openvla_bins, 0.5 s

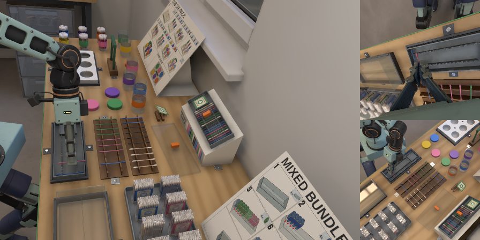R -302 106 831, -5 93 36, -33 -35 87, 0. Camera 701, 18 -76 -63

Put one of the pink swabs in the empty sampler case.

124 131 128 128 128 128 0
